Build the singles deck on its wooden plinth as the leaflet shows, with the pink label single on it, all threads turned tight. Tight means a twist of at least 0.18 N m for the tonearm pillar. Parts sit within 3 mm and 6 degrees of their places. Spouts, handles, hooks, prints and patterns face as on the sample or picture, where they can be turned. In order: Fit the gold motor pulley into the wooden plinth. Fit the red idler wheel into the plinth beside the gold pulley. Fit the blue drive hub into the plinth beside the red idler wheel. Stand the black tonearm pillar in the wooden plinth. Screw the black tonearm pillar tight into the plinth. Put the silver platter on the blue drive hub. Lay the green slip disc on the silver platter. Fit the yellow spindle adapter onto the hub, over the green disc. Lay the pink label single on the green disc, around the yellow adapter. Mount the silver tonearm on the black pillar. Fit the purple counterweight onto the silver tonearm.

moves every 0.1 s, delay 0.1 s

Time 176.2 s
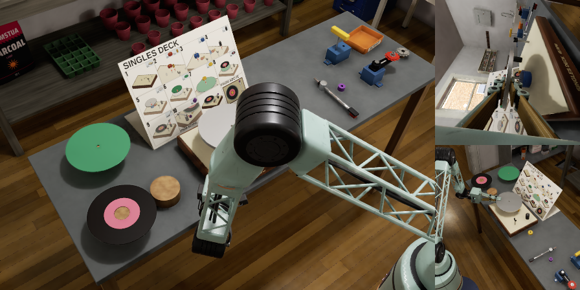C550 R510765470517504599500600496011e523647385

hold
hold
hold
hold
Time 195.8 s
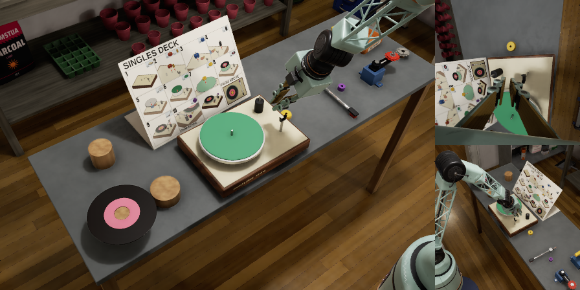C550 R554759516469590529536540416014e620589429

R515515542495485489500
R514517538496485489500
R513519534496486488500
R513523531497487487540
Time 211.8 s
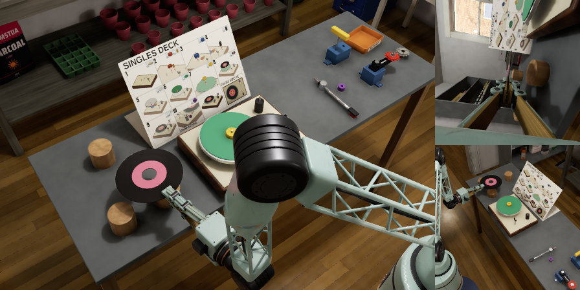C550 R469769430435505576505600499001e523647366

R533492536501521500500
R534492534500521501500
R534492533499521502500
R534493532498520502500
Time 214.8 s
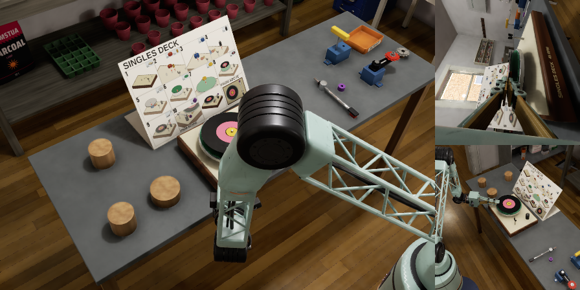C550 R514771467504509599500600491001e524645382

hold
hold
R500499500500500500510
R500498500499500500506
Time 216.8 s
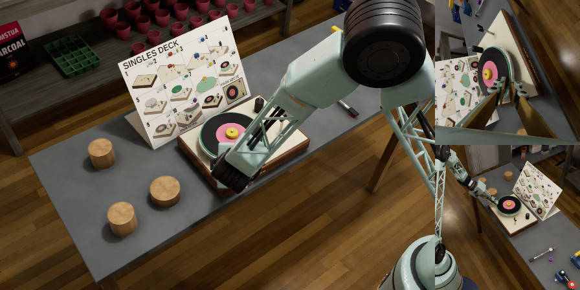C550 R513771463503573568498568427012e565605393

R501494496500500501500
R504487493500499501500
R519481493499496500500
R534481497498493498500
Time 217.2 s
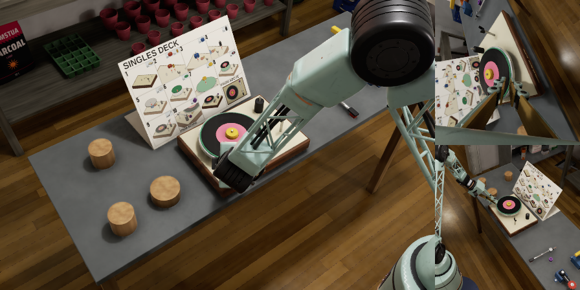C550 R515767461501573568498568427012e568603392

R546486506496489495500
R549492513495486493500
R547499520494485492500
R543501521493484493500
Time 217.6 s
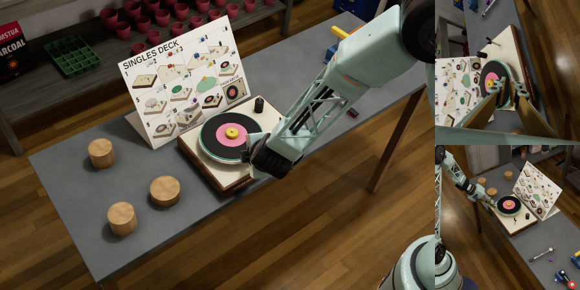C550 R533762464494577564515564425012e585593393

R538503522493485494500
R536503523494486494500
R533503524494487494500
R531504525494488495500
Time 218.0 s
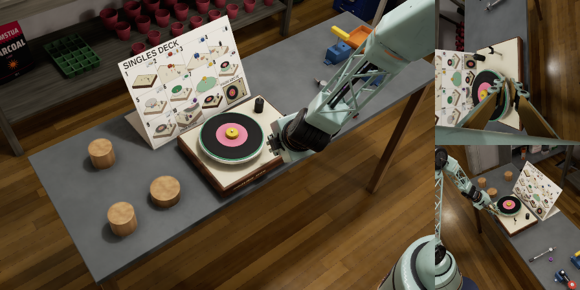C550 R549763472487583554537555425012e602587401

R530504526495489496500
R529505526496489496500
R528505527496489496500
R527506528496488496500
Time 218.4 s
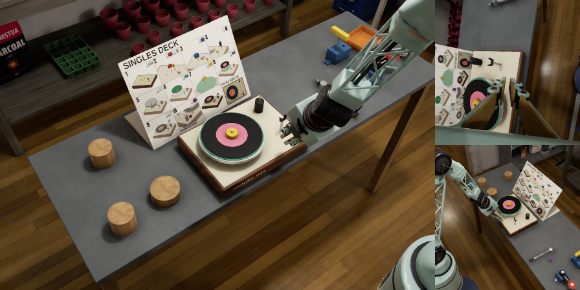C550 R561765482483588545553547429012e614585409

R526506529496488496500
R526506531497487496500
R525506533497487496500
R527507534497485496500
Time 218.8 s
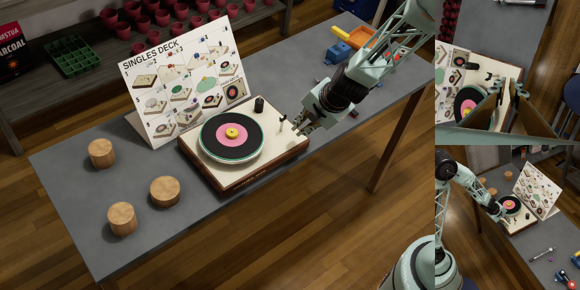C550 R573767494480591535568539438012e622585419

R525507537497484496500
R525508538497483496500
R523508537497482496500
R521507536498482496500
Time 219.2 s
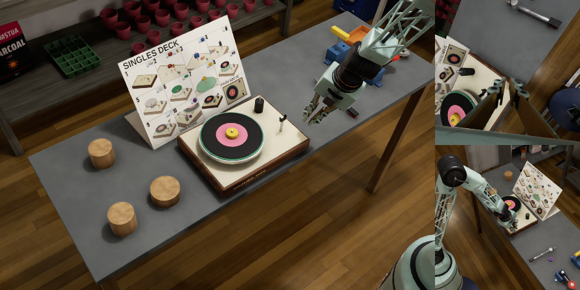C550 R583770509476594524583533454012e629588432

R519507535499482495500
R517506534500482495500
R516506533500482495500
R515506532499482495500
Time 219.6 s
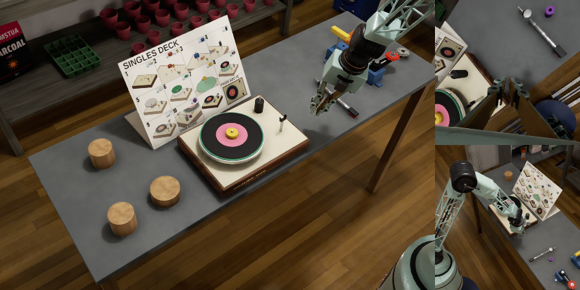C550 R592772523476596514594527478012e633594446

R513506532500482495500
R512506531500482495500
R512505530500482494500
R511505530500482494500
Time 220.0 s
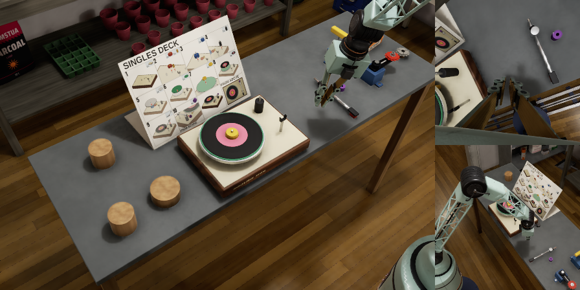C550 R598775536480598506598520504012e635600457

R510506530500482494500
R509506529500483493500
R509506531500483493500
R510507535500483493500
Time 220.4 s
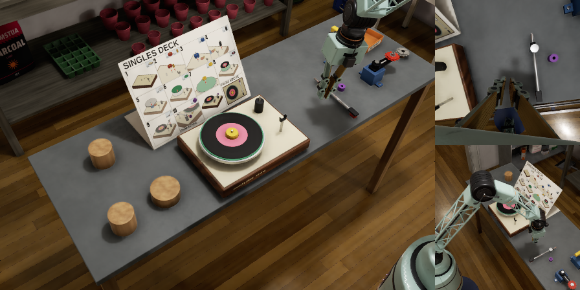C550 R602777548488599500595512529012e634607468

R511508540501483493532
R511510547501485493500
R511510550502489493500
R509511548503494496500
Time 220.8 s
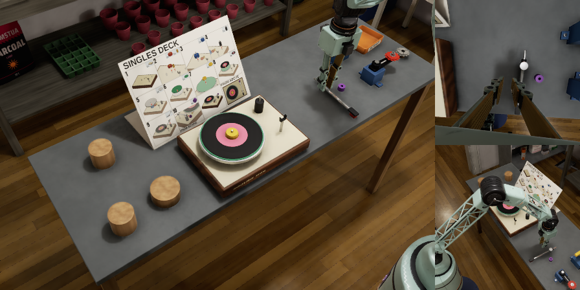C550 R608780566497600496587504550032e632617480

R506511538504498498500
R503508525
R501506512
R500502504
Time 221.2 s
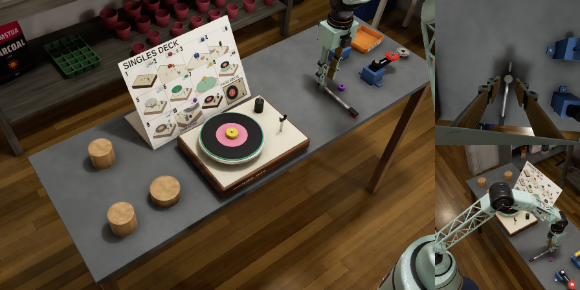C550 R610784580500600498585501553044e631627490

R500501501
R499501500
hold
R499500500501500500500
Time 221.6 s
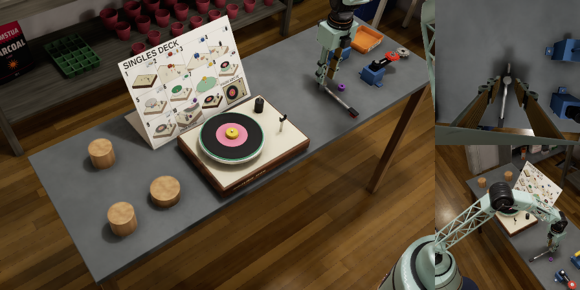C550 R611785580500600499585500553044e631628490

hold
hold
hold
R500507500
R500514500
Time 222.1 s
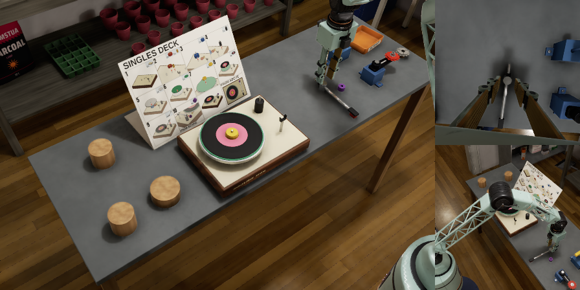C550 R610785580500600500585500553044e631627490

R500523500
R499525500
R499520500
R500511500
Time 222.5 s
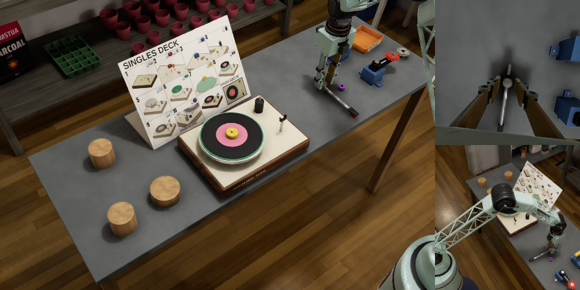C550 R610792580500600500585500553044e630631493

R501504500
R500502500
hold
hold
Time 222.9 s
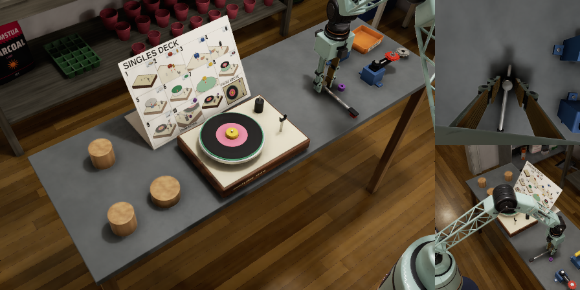C550 R610796580500600500585500553044e630633494

R500499500500500500478
R500500500
hold
hold
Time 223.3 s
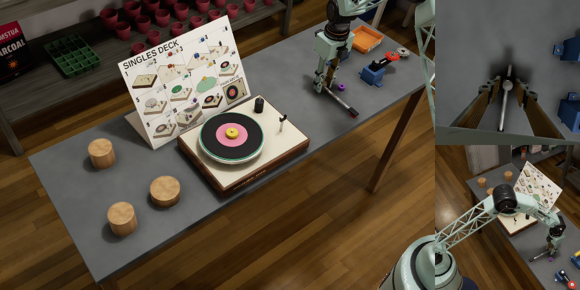C550 R610796580500600500585500553038e630633494

hold
hold
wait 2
R499493499
R496484497
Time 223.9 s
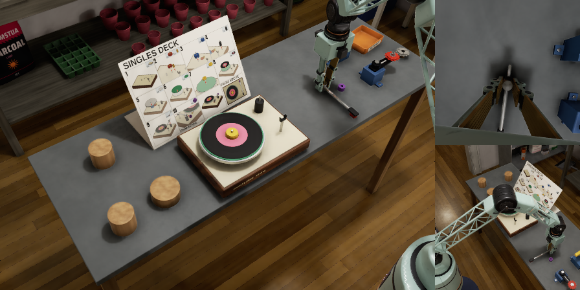C550 R610796580500600500585500553027e630633494

R487473491
R477467484
R468465477
R464466473499499500500
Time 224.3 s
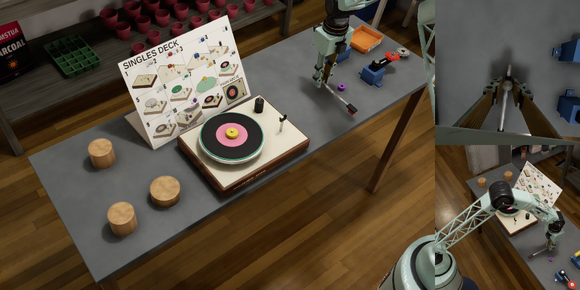C550 R605786577500600501585500553027e628627488

R460471471499498500500
R459473471
R458477470498498500500
R457479469
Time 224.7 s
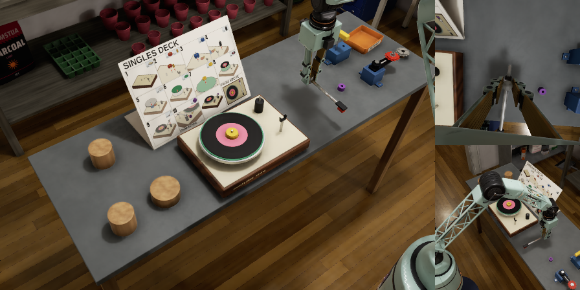C550 R589774566501600502584499554027e620617476

R456482469
R456483468499499501500
R455485467499498501500
R455486467
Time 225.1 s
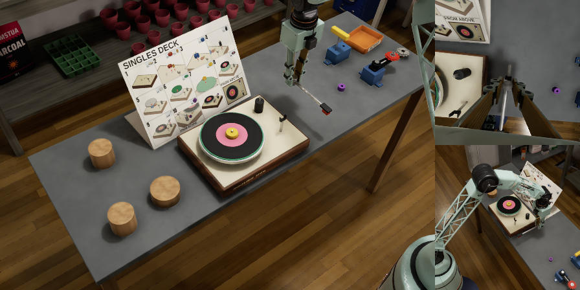C550 R570765553501600501583499555027e612612466

R454488468498499501500
R455490468498499501500
R460493471
R467495476499499501500
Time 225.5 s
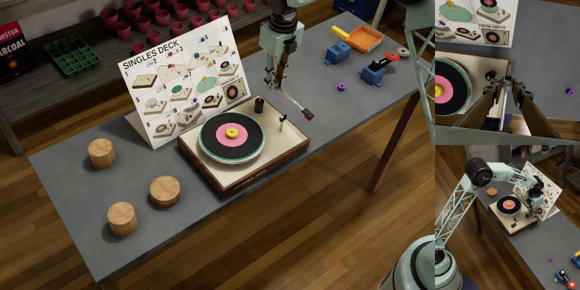C550 R551760541501600501582499557027e603610458

R478499485
R488502493
R496503498
hold
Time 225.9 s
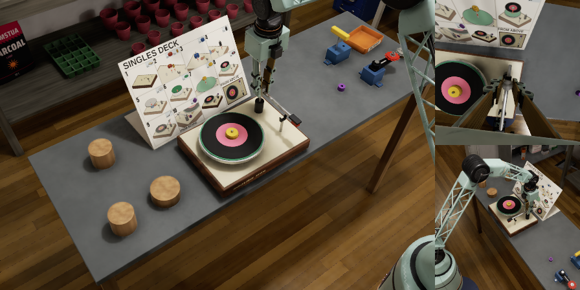C550 R541759534501600501582499558027e598609454

hold
hold
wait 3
R500502501
R499505501500501500500
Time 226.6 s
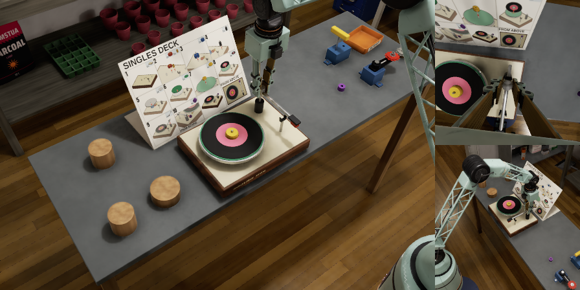C550 R541760534500600500582500558027e599610454

R499508501
R500510500
R501512500
R500512500
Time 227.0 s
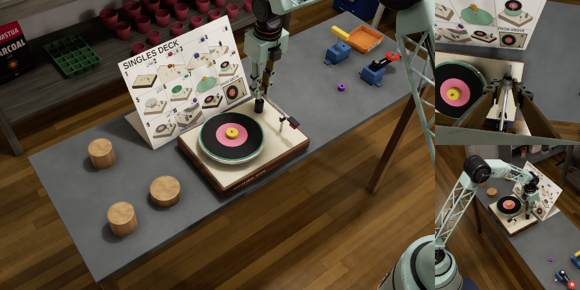C550 R540763534500600500582500557027e598611456

R500510500
R500507500
R500506500
R500504500
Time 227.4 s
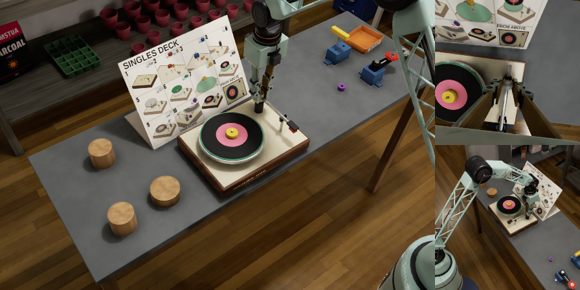C550 R540767534500600500582500557027e597612457

hold
hold
R500501500500500500513
hold
hold
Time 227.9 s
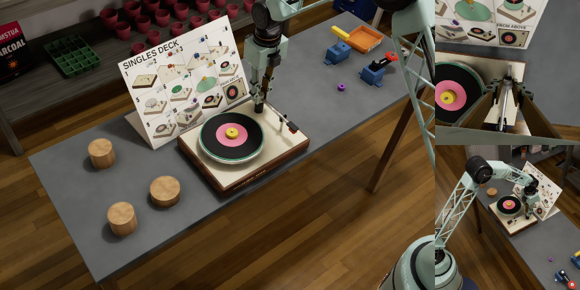C550 R540768534500600500582500557027e596613458

hold
hold
hold
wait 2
R500493500
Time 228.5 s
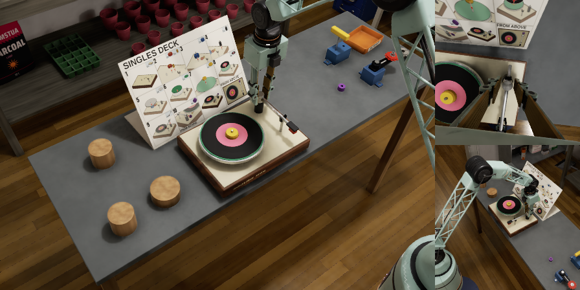C550 R540768534500600500582500557041e596613458

R500485500
R500474499
R502468501502500500500
R510466508505501501500
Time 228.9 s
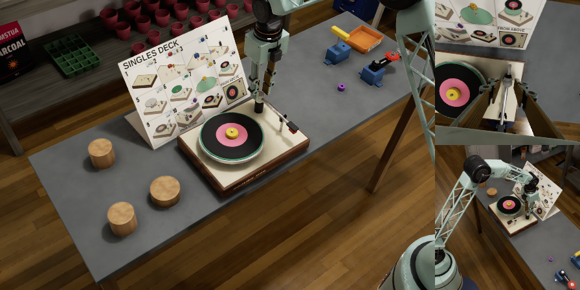C550 R540761534500600500582500557041e598611455

R521470516509501502500
R534484525513500501500
R542498528516499500500
R545511529516498500500
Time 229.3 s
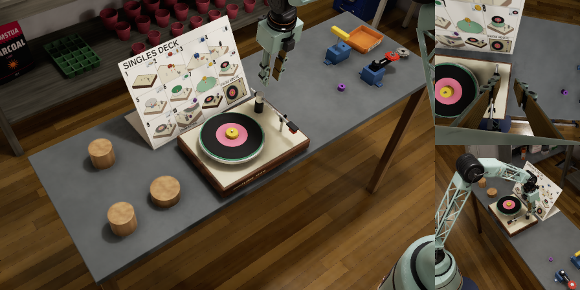C550 R551751541498599514582493556041e606603448

R547515527516497500500
R547518526515497501500
R546519524514496502500
R546521523512496504500
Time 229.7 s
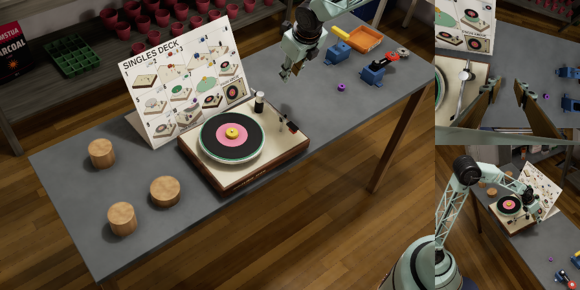C550 R570757551496594534580483557041e615598447

R546522522510497505500
R546521522508497506500
R546521522507497507500
R545520521506498509500
